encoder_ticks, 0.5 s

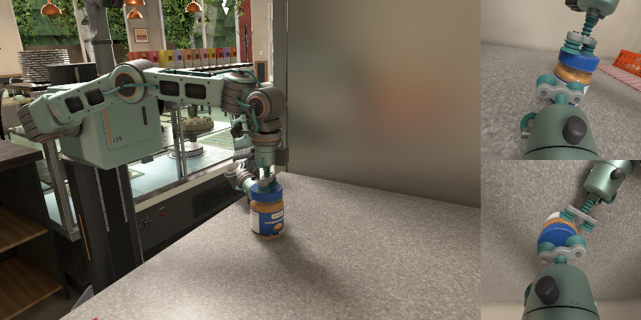R joints 113 -14 11 37 21 -75 -12, 718 -88 112, 0 -1 -100, -15 99 -2, 0. L joints 103 -1 25 85 -40 51 120, 699 -53 59, 84 -55 0, -55 -84 0, 0. Torso joints 604. Camera 1076 -688 419, -55 77 -32, 82 57 -5
3338,1892,2168,2464,2287,1190,1908,0,3224,2039,2334,3010,1593,2631,3416,0,604

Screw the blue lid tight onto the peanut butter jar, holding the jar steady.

3233,1860,2149,2268,2511,1111,2408,0,3223,2039,2342,3014,1607,2641,3418,0,603
